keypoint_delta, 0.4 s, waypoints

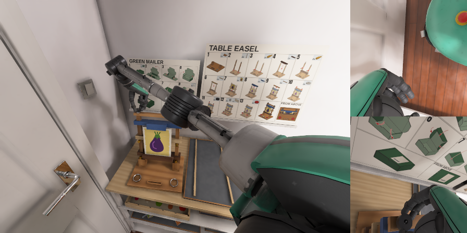R -188 289 536, -7 97 -24, 63 23 74, 21, tips 13 28 124, 25 64 126, 6 64 125, -10 42 56, -22 42 51. L -288 969 -306, 27 72 -64, 51 -67 -54, 25, tips 15 -27 124, 21 -67 126, 4 -66 125, -12 -68 122, -27 -70 109. Base. Head -36 31. Camera 1451, 1 53 85, 100 -1 0

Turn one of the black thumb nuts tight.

R500498500508504512491497488t504515496i499493498m500494498r500500500l500500500 L500500500502497497497503502t500500500i500500499m500501500l500499500 B500500500 E500500
